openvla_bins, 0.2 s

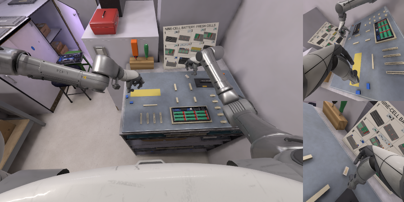R 281 -214 853, 1 57 82, -47 -72 51, 24, tips 15 22 122, 17 76 123, 7 47 79, -11 43 71. L -90 -66 656, 1 54 84, -84 46 -29, 10, tips 17 -32 122, 18 -69 124, 7 -47 80, -11 -43 71. Base. Camera 660, 0 -55 -84

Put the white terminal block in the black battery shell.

127 132 135 129 127 126 61 128 126 129 127 133 129 128 128 130 128 128 130 128 127 128 128 128 128 25 128 128 128 128 128 128 128 128 128 128 128 128 128 128 128
